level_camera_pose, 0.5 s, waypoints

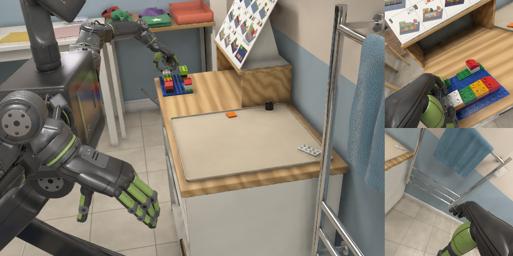R -153 436 536, 0 100 0, 100 0 0, 96, tips 15 -12 123, 21 106 124, 4 106 125, -13 107 122, -28 104 102. L -154 626 1719, -2 97 -22, -99 -6 -15, 16, tips 17 -25 107, 18 -67 108, 6 -45 63, -10 -43 56, -22 -42 51. Base. Camera 679, -3 47 88, 100 6 0
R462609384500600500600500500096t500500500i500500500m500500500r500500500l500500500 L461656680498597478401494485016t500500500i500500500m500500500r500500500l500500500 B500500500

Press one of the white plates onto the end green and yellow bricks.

R462609384500600500600500501096 L461654680498597478401494485023t500505500i500496500m500501501 B500500499
